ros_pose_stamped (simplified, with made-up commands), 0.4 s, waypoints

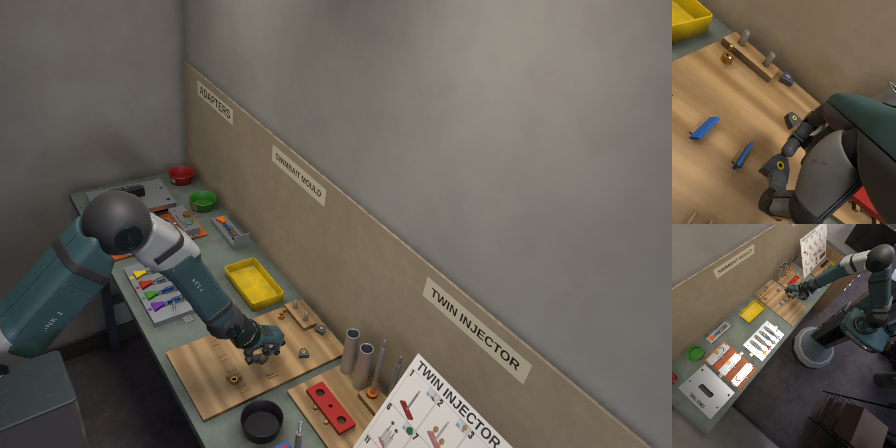R 111 -541 56, 7 0 -100, -3 -100 0, 10, tips 17 29 107, 18 63 108, 7 44 63. Base. Camera -635 -77 1069, 63 -53 -57, -58 -81 12
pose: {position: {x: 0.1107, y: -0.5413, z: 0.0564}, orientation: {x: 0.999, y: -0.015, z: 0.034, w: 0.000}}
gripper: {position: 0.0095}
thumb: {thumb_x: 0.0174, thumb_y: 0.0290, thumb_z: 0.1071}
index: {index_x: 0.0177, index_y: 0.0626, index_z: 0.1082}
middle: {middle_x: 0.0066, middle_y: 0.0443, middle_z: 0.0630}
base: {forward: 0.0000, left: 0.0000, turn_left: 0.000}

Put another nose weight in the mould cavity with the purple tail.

pose: {position: {x: 0.1160, y: -0.5174, z: 0.0572}, orientation: {x: 0.999, y: -0.010, z: 0.034, w: 0.000}}
gripper: {position: 0.0000}
thumb: {thumb_x: 0.0174, thumb_y: 0.0336, thumb_z: 0.1044}
index: {index_x: 0.0187, index_y: 0.0556, index_z: 0.1049}
middle: {middle_x: 0.0066, middle_y: 0.0444, middle_z: 0.0630}
